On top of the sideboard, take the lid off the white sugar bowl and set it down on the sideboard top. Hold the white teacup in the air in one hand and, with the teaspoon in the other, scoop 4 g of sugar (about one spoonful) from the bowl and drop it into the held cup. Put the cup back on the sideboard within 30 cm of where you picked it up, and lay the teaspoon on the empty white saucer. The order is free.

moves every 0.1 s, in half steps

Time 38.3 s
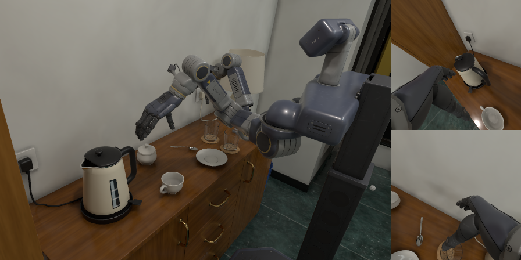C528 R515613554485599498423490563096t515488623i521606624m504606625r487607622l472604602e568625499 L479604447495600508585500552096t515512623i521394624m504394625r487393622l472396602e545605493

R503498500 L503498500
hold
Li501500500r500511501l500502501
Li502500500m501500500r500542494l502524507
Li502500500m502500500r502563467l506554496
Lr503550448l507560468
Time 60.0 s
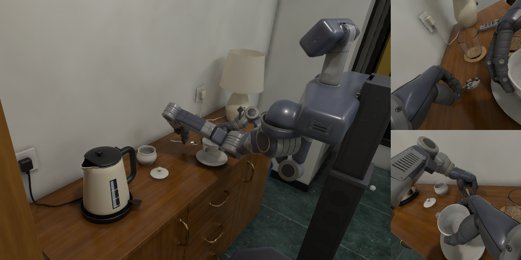C528 R533657520461565435414500552077t515501625i520593625m504592626r488590622l472591609e619664489 L502668543513599502482504402002t515463624i523446625m506446625r490459557l478458551e554635484

L501488498
hold
hold
hold
L478484479493486515500
L456468459487472531500
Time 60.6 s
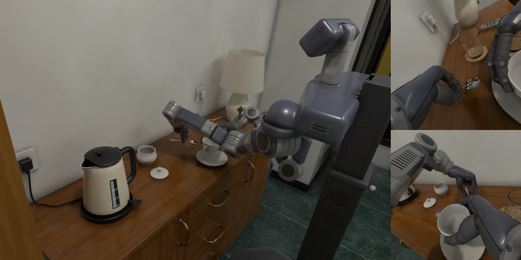C528 R533657521461565435414501552077t515501625i520593625m504592626r488590622l472591609e619664489 L500666541508600500486501401002t515463624i523446625m506446625r490459557l478458551e554635484

L451462452485468534500
L451462452484468536500e514510496
Rt500512501i500489501 L450462454484466536500
L449464455484466536500
L449466455484468536500
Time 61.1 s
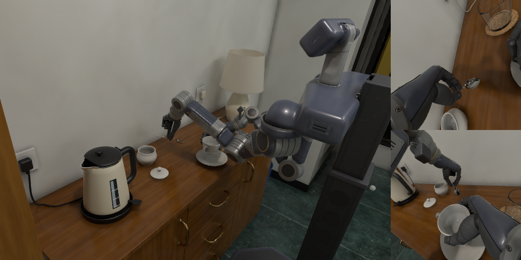C528 R534657520461565435414500552077t515501625i520593625m504592626r488590622l472591609e619664489 L484655528477596482520487403002t515463624i523446625m506446625r490459557l478458551e557639482

L449464455484468536500
L447464454484468536500
L447466454484468536500
L447466454484466536500e494504495
L449466455484466536500
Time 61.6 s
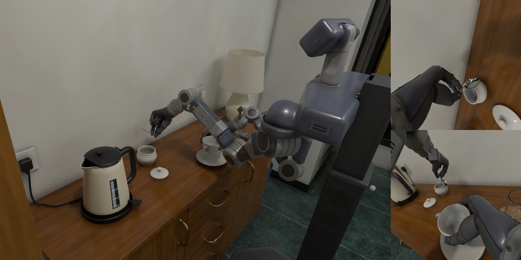C528 R533657520461565435414500552077t514501625i521593626m504592626r488590622l472591609e619664489 L468645514457579457554485417002t515463624i523446625m506446625r490459557l478458551e556641479

L449468458484468536500
Rt502513501 L449474458485470534500
L457488464488476527500
L470502473491482521500
L484512484494490513500
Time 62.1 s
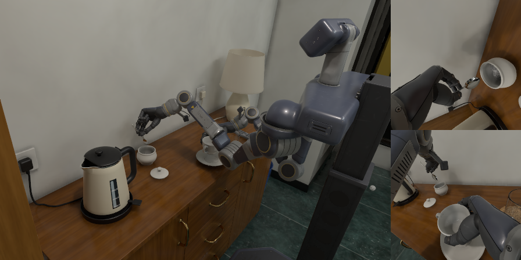C528 R533657520461565435414500552077t514501625i521593625m504592626r488590622l472591609e619664489 L455640503451559436576494436002t515463624i523446625m506446625r490459557l478458551e552643476

L495514493
L501508498
hold
hold
L503500497
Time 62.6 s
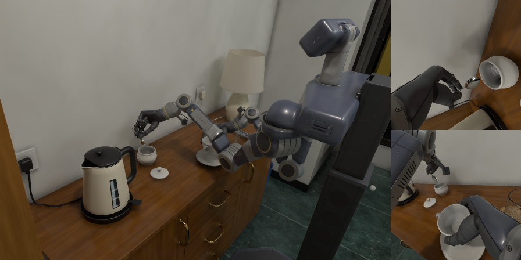C528 R533657520461565435414500552077t515501625i521593625m504592626r488590622l472591609e619664489 L454642503450558435577496437002t515463624i523446625m506446625r490459557l478458551e552644475

hold
L501502498499498502500
L506524502491498508500
Rt503513501 L509550505484498513500
L508556506484498516500
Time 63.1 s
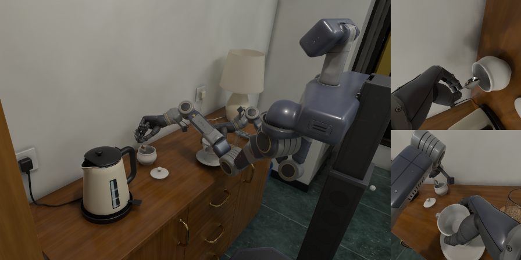C528 R533657520461565435414500552077t515501625i521593625m504592626r488590622l472591609e619664489 L455649504448549430579496438002t515463624i523446625m506446625r490459557l478458551e553648472

L506552505486500514500
L507544504492500509500
L507534504500500500500
L507524504509500492500
L507518504514500486500
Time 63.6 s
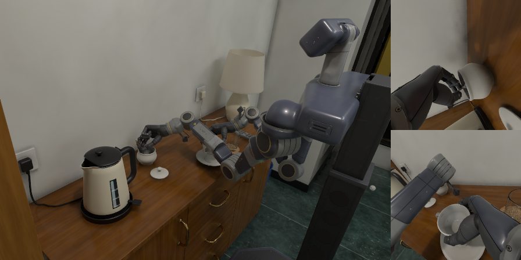C528 R533657520461565435414500552077t516501625i521593625m504592626r488590622l472591609e619664489 L457659505447548430579496438002t515463624i523446625m506446625r490459557l478458551e554651469

L505512504521500481500
L505506504523500478500e503488518
L504502501525500476500
L504500501525500476500
Rt501512501 L503498500525500476500
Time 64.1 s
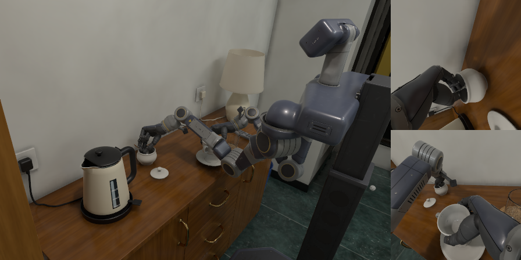C528 R533657520461565435414500552077t516501625i521593625m504592626r488590622l472591609e619664489 L458662506461572443578493437002t515463624i523446625m506446625r490459557l478458551e555648472

L501494498525500476500
L499490494523500478500
L496488492523500478500
L490488487525498476500
L487490484525498476500
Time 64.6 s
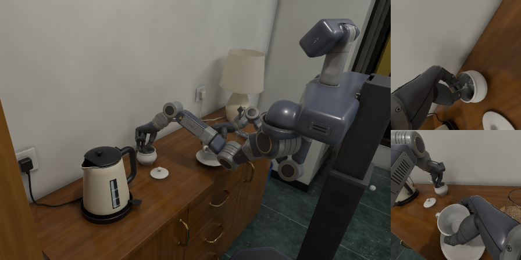C528 R533657520461565435414500552077t515501625i521593625m504592626r488590622l472591609e619664489 L457661505479590462576491436002t515463624i523446625m506446625r490459557l478458551e550643476

L486490483526500478500
L486490483526500478500
L487492481525500476500
L488494483526500475500
L489496485526500475500e465468505
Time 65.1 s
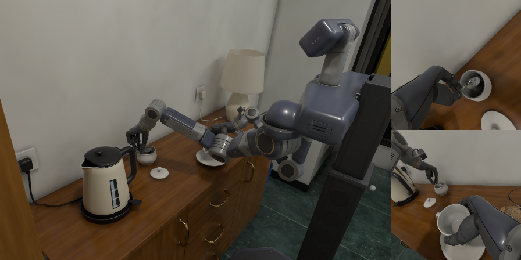C528 R533657520461565435414500552077t515501625i521593625m504592626r488590622l472591609e619664489 L454659502502599486574490433002t515463624i523446625m506446625r490459557l478458551e541636478

L492498488525500476500e465468502
L493498489523500478500
L495500491522500479500t499493498r500499500
L497500495517500486500
L498498496512500492500
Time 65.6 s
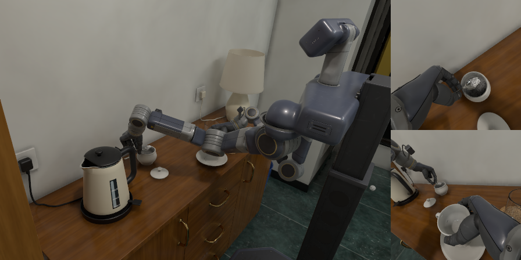C528 R533657520461565435414501552077t515501625i521593625m504592626r488590622l472591609e619664489 L452660501520598506572490431002t514463624i523446625m506446625r490458557l478458551e533630477

L501496498507500495500
L503498500
hold
hold
hold
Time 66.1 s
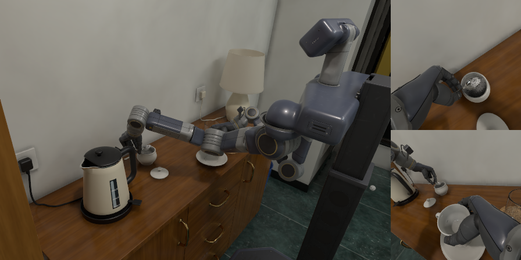C528 R533657520461565435414500552077t515501625i521593625m504592626r488590622l472591609e619664489 L452660501521597508572490431002t514463624i523446625m506446625r490458557l478458551e532629476

hold
L503500500
Rt500512501i501490501
hold
hold
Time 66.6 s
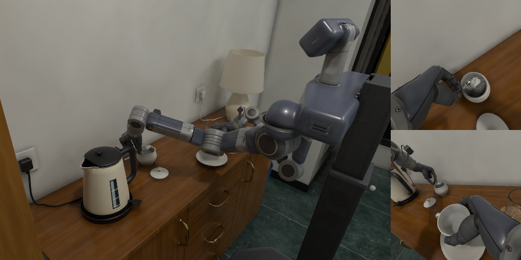C528 R533657520461565435414500552077t514501625i521593626m504592626r488590622l472591609e619664489 L452660501521597507572490431002t514463624i523446625m506446625r490458557l478458551e532630476

R466500498497486500500 Lt501492498i500503499
R429500498497472500500 L504492498
R413496501502466501500 L507468501
R415494500502466501500 L513440503
R419494498502466501500t503512501i499489501 L519430505499500502500
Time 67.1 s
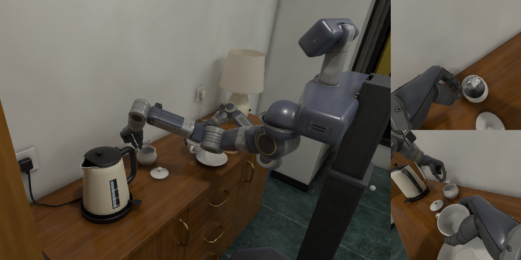C528 R514657520480564426404501526077t514501625i522593626m504592626r488590622l472591609e595654493 L454651501521598507572490431002t514463624i524446625m506446625r490458557l478458551e532627478

R419494498502466501500 L528436507
R417496497500468500500 L539456512e519488521
R417496497500468500500 L551478516
R426496496502470501500 L557494519499500502500
R436496496502476501500 L560502518497500503500
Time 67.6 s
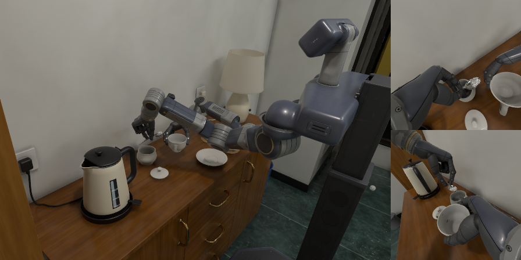C528 R492657519505565424400501495077t515501625i521593626m504592626r488590622l472591609e575637510 L466644505519598506572491431002t514463624i524446625m506446625r490458557l478458551e539627483

R450498495499482502500 L554502516494502508500
R465498495499486502500 L545498511489502517500
R481498495 L532494508483502527500
R495498496502498501500 L517490504477502538500
L510488503474504541500
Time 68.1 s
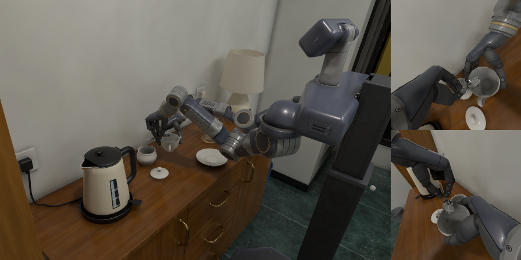C528 R486657519512564424401501485077t515501625i521593626m504592626r488590622l472591609e569626520 L474643507498600493572497431002t514463625i524446625m506446625r490458557l478458551e552637482

R503498497500502500500 L509488502474504541500e535534482
L507490504476504542500e536536478
L511492506476506542500
L516492508475510539500
L518490512477512538500
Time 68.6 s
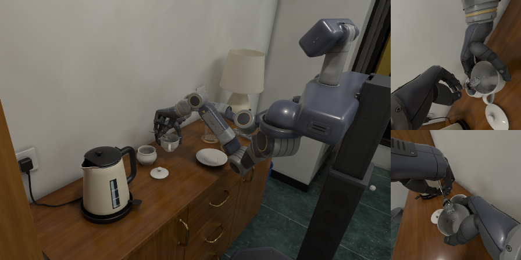C528 R485657519511564424401501486077t515501625i521593626m504592626r488590622l472591609e569626520 L475640509456585470566508425002t514463625i524446625m506446625r490458557l478458551e562648475

L520492514477512538500t502492498
L521494515477514538500
L521494515478514536500
L523494513478512536500
L520494511480512533500
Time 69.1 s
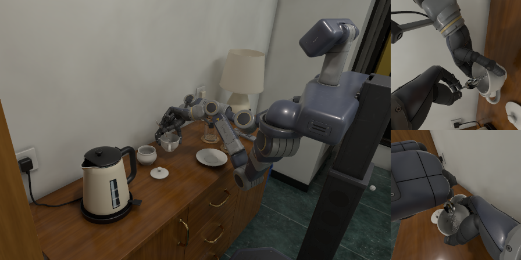C528 R485657519511564424401501486077t515501625i521593626m504592626r488590622l472591609e569626520 L479637512428559462554512416002t515463625i524446626m506446625r490458557l478458551e567657463

L515494510484510526500
L511496506489506517500
L504498501495504509500
L503498500497502503500
L501500498
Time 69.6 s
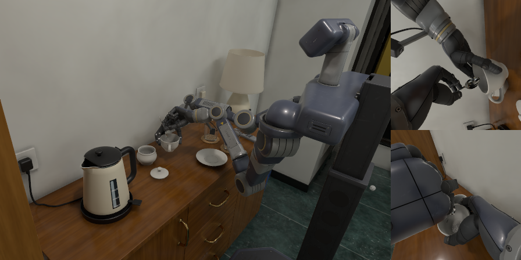C528 R485657519511564424401501486077t515501625i521593626m504592626r488590622l472591609e569626520 L481636514419544462547511412002t515463625i524446626m506446625r490458557l478458551e568660458

hold
hold
L501498498
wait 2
L501498498
R504496498 L501496498
Lt500492497
